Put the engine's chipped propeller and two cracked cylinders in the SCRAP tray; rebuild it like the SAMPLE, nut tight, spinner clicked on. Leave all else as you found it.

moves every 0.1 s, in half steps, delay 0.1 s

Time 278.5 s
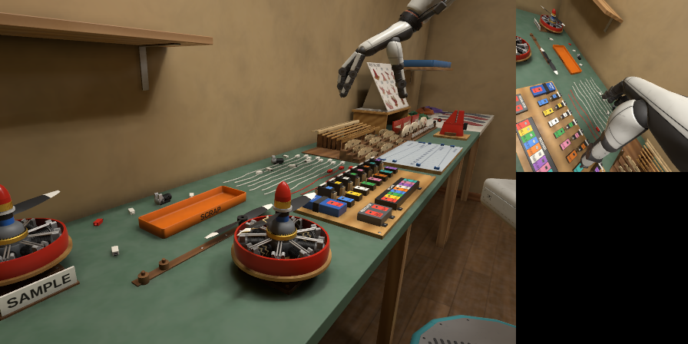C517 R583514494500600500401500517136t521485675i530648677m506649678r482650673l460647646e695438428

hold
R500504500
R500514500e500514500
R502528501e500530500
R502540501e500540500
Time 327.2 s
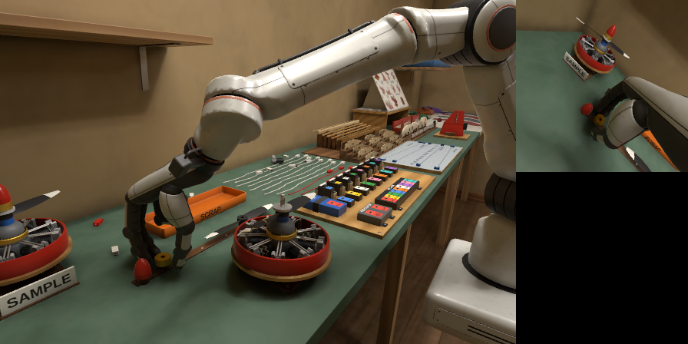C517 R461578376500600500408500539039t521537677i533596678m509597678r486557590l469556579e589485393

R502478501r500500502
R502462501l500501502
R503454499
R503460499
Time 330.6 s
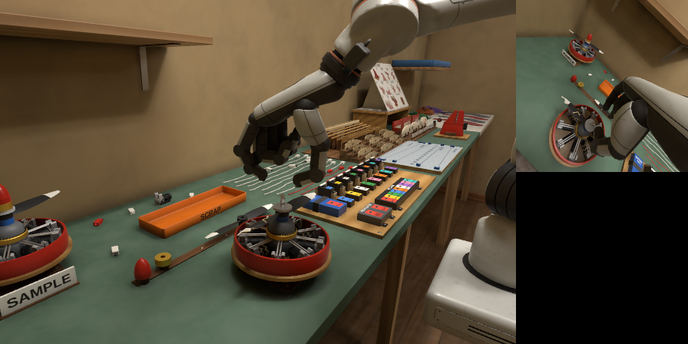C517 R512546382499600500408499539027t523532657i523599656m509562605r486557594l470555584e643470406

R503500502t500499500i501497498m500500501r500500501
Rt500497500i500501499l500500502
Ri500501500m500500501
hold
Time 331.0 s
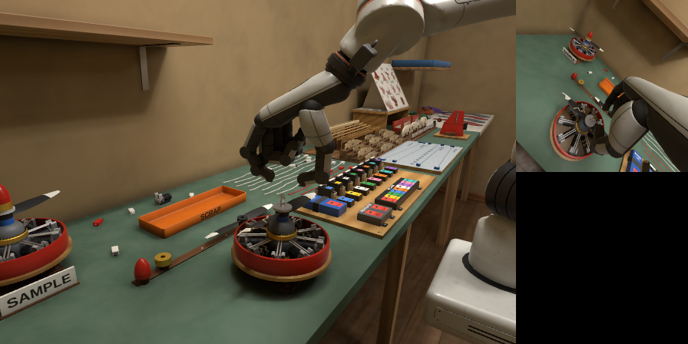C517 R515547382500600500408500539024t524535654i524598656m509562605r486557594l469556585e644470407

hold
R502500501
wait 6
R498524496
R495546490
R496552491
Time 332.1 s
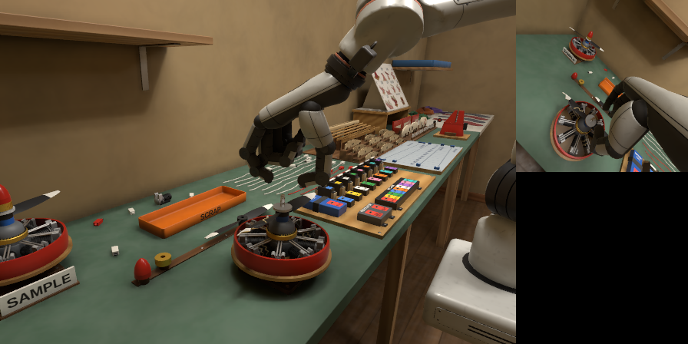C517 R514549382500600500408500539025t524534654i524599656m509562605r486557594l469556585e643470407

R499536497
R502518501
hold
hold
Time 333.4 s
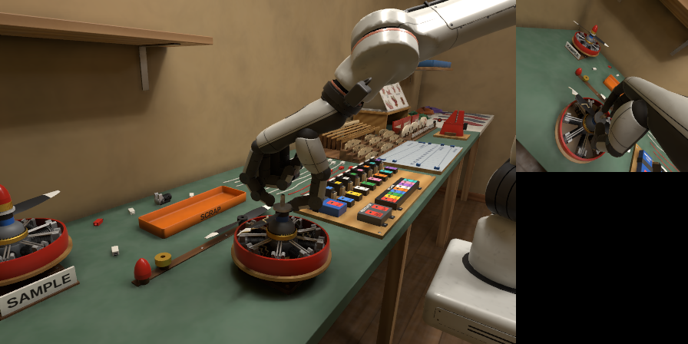C517 R514557380500600500408500539014t524541654i524591656m509562605r486557594l470556585e641470406

Rt500499500i500499500
Rt500500499i500498499m500500499r500500499l500500499
Rt500502498i500496498m500500496r500500496l500500497
Rt501504499i501496498m500500495r500500496l501500496
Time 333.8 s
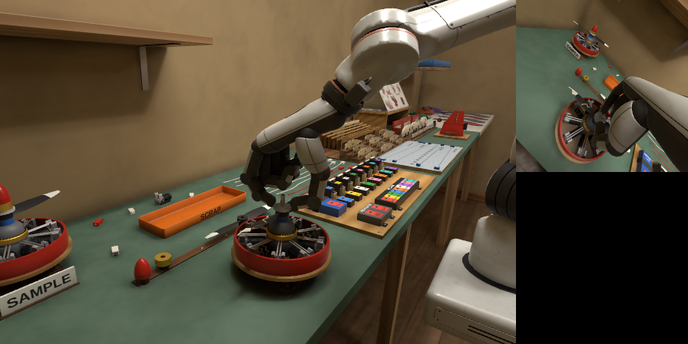C517 R514557380500600500408500539012t524543654i525589657m509562605r486557594l470556585e641470406

Ri501495498m500500495r500500496l501501496
R501496503t501506499i501494498m500500495r500500496l501501496
R501492503m500500496r500500496l501501497
R502488501t500504499i500496499m500500496r500501496l500501497
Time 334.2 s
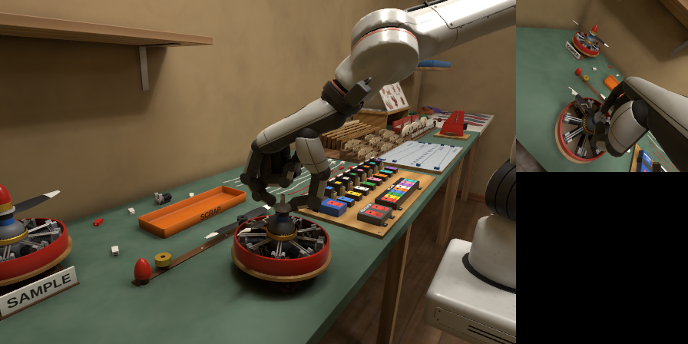C517 R514557380500600500408500539012t525542655i525589656m509562598r486557588l470557579e641470406

R502478501t500503499i500497499m500500496r500501496l500501497
R502468501m500501497r500501497
R502462501m500501499r499502499
R502464501m500501501l500500501
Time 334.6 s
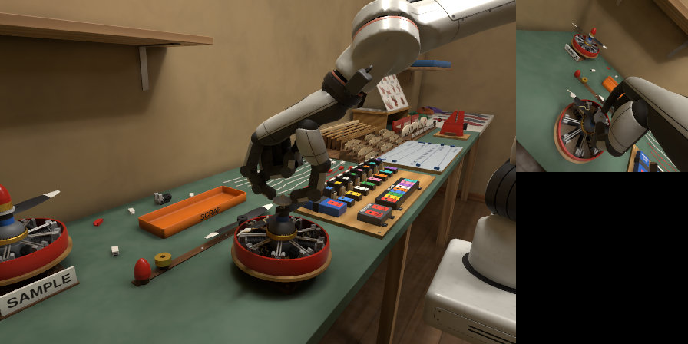C517 R514553380500600500408500539012t525542655i525589657m509562593r486558584l470558575e642470406

R502476501
hold
Rt500502499i500498499
Rt500501501i500501501m500499511r500498510l501497508
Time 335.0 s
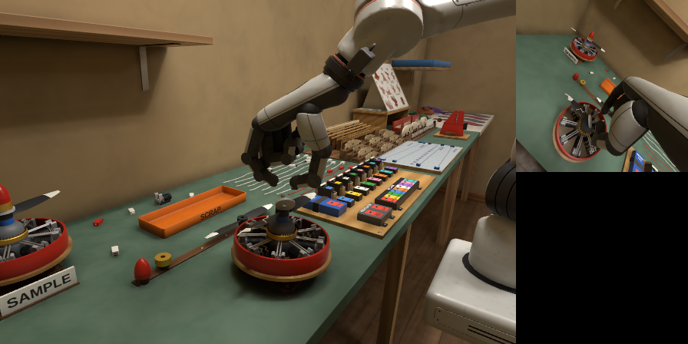C517 R514548380500600500408500539008t525545654i525586656m509563594r486559584l469558576e642470406

Rt500500501i500500501
Rt500500501i500501501r500499506
Rr500500502
Rm500500501
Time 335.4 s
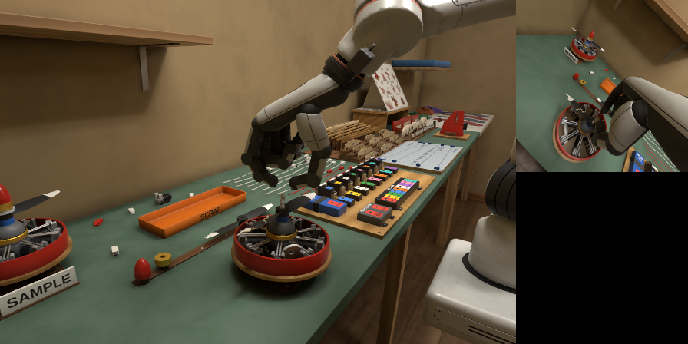C517 R514548380500600500408500539007t525546655i525587657m509562605r486557594l470555584e642470406

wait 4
Rt500498502i500502502m500500502
Rt500487513i497519516m499502520
Rt500469521i499540522m497525553
Rt500452518i506550515m498566565
Rt500454506i509536503m500579545
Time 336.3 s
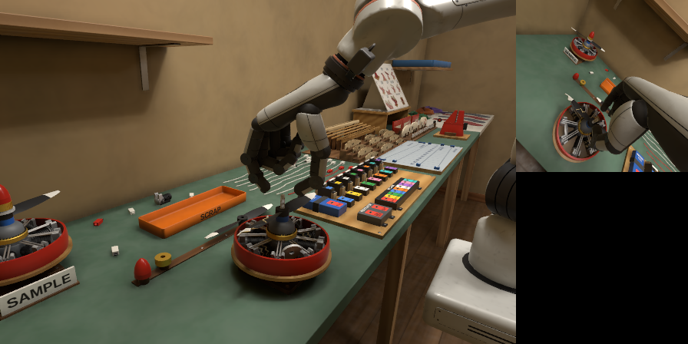C517 R514548380500600500408500539037t525530670i523611675m508566634r486557594l470555584e642470406

Rt497474498i508517498m503556515
Rt497489497i504506498m503525500
Rm501508499
Rt499503501i501500500m500500499
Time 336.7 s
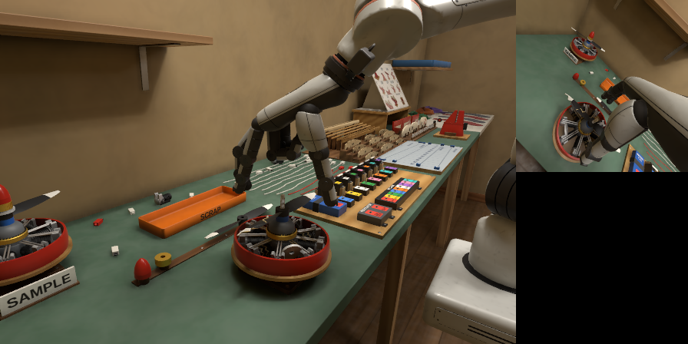C517 R514548380500600500408500539136t522486676i533646678m509646678r486557594l470555584e642470406

R502500504500508500500t499510501i501496500m500492500
R504502505500518500500t499511501i500491499m500488500
R505504503502524501500t500511500m500487500
R506504502502524501500t500511500i500496498m500488500
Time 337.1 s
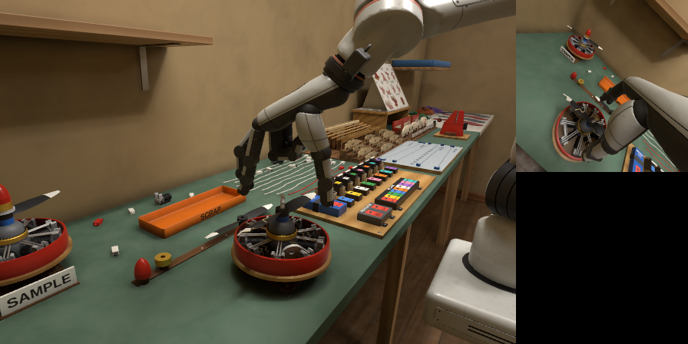C517 R514548381500600500410500545123t521494677i533638680m509640678r486557594l470555584e641470406

R505504503500522500500t500512500i501494499m500488500
R504502505500518500500t500512500i500489500m500488500
R503500502t500511500i500488500m500488500
Rt500510500i500487500m500488500
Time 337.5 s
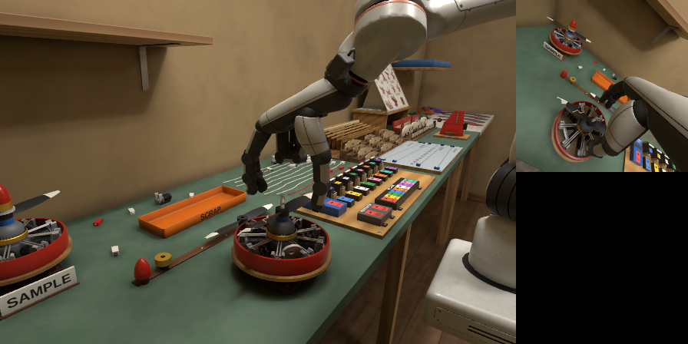C517 R515549381499600500419500559095t521509677i534628678m509623678r486557594l470555584e639470405

R502500501501500498500t500509500i500488500m500488500
Rt500509500i500488500m500488500
Rt500509500i500488500m500488500
Rt500509500i500488500m500495500
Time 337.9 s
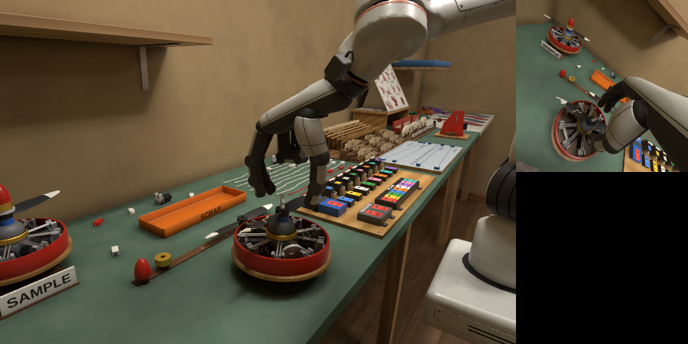C517 R515550381500600500420500560067t521521677i534611678m509607678r486557594l470555584e638470405

Rt500510500i500495500m500495500
Rt500503500i500495500
Rt500504500
Ri500498500
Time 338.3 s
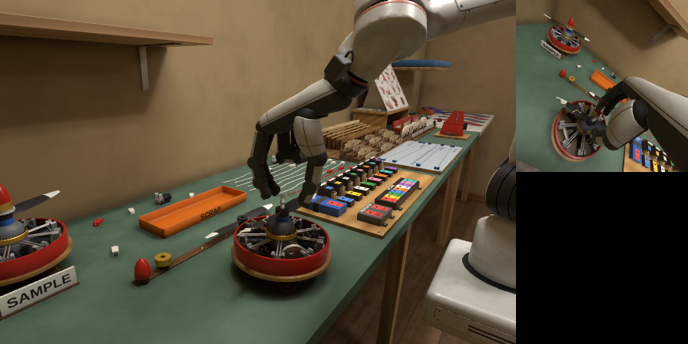C517 R515550381500600500420500560047t521532677i534601678m509599678r486557594l470555584e638470405

Rt500507498i500497499m500497499r500501497l500501498
Rt500501500i500499500m501500500r500501500l500500501
Ri500501500m500501500r500500501
R498504496t500498501l501500501
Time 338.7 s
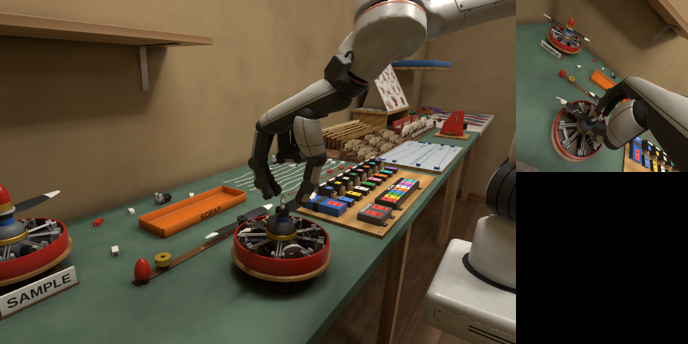C517 R515550381500600500420500560039t521537676i534597678m509597677r486558592l469556583e638470405

R492514490499502502500i500501500
R490522489
R496526495
R501520498
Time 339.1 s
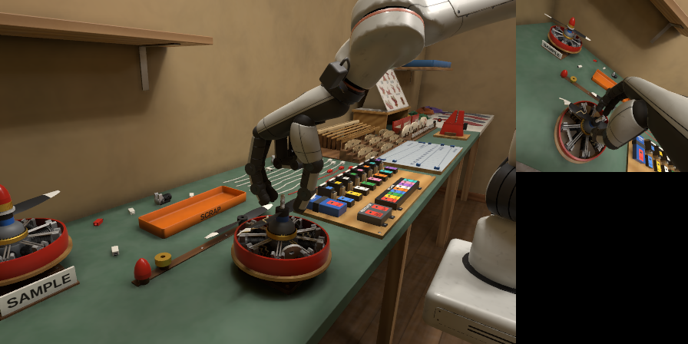C517 R513552379500600500420500561043t521535677i534598678m509598678r486557594l470556585e636470404

hold
R502502501
hold
hold
Rt500507499i500495500m500495500
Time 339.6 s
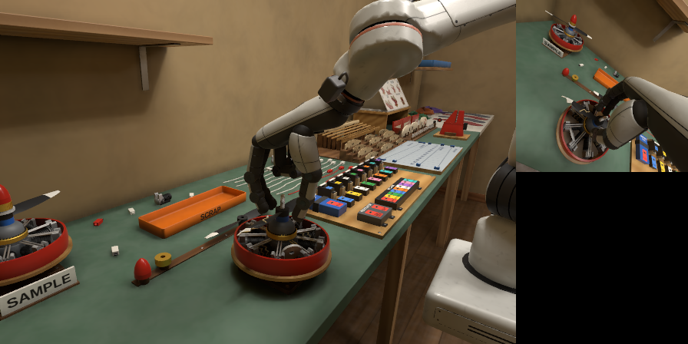C517 R513555379500600500420500560043t521535677i534598678m509598678r486557594l470556585e635470404

Rt500512499i500490500m500490500
Rt500512500i500489500m500489500
Rt500509500i500488500m500489500
Rt500499500i500496500m500498500
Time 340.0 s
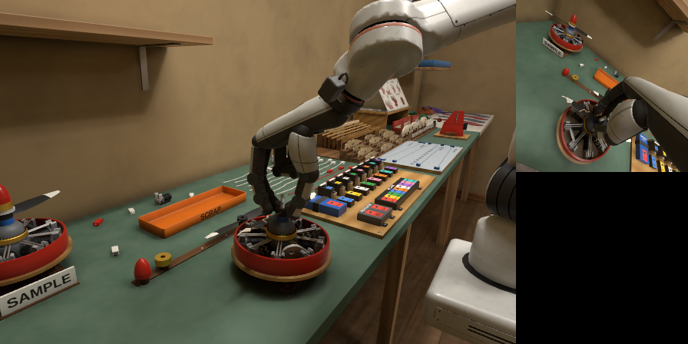C517 R513555379500600500420500560021t521546677i534588678m509588678r486557594l470556585e635470404

Rt501508497i499498498m500498498r500500498l500500499
Rt503526490i498492495m499491494r500500496l500500496
Rt504538484i497485494m499484492r500500496l501500496
R501496503500500500500t505540482i497483493m499483492r500500496l501501496
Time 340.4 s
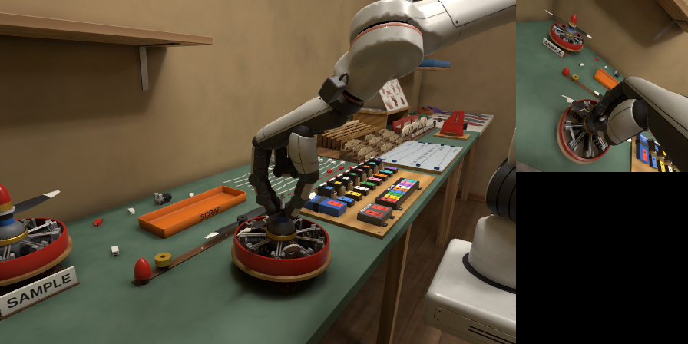C517 R513556379500600500420500560014t522549675i533583676m508585676r486557591l470556582e635470404

R501494503t504540481i497482493m499482491r500500496l501501496
R500488504t504541481i497480492m499479491r500501496
R500482504t504541481i497479492r500501496l500501497
R500476504r500501496l500501497
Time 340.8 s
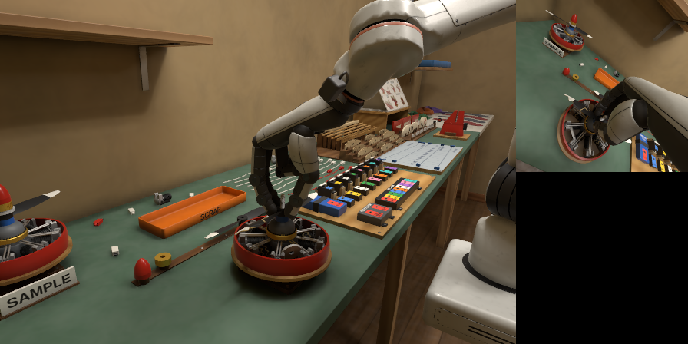C517 R513555379500600500420500560011t523550675i533582676m507584677r486558586l470557577e635470404

R500472504
R500470504i496482493m501479489r499501497l500501497
R500468504
R500476504t503542480r500502498l500501498
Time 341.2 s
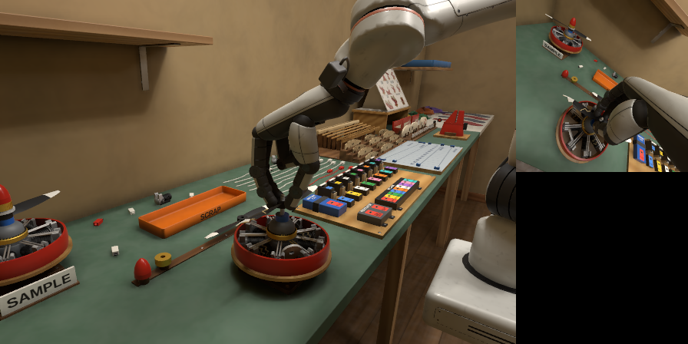C517 R513552379500600500420500560011t523550675i534581676m508584677r486558582l469558574e636470404

R501490503
Rr500502498
hold
hold
R500462504t502536485i496485494m499482491
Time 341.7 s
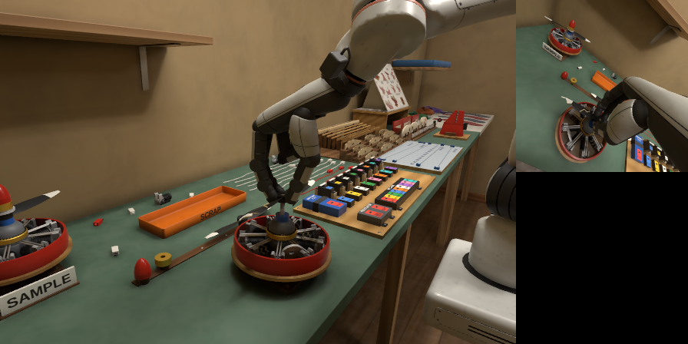C517 R513549379500600500420500560011t522550675i534581676m509584677r486561579l469559572e636470404

R495428508t501529489i497489496m499485493r499501499l500501500
R480428532t500523492i497492497m499488494
R460458555t501515495i498495498m499491496
R448500571
